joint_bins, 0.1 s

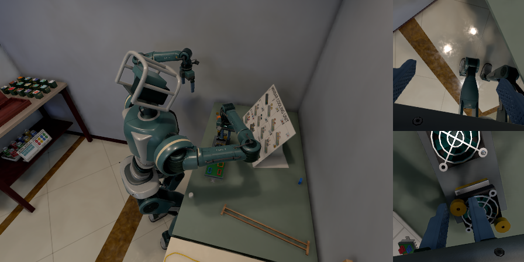R joints 91 28 -91 103 -89 89 -144, 433 -73 103, 1 0 -100, -62 78 -1, 28. L joints 135 61 -112 110 -64 101 -133, 385 288 280, 0 0 -100, 0 -100 0, 110. Torso joints 295. Base. Camera -154 -761 1011, 35 63 -69, 86 -51 -2

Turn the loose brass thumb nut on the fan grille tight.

128 128 128 127 128 128 134 0 128 128 128 128 128 128 128 255 128 128 128 128
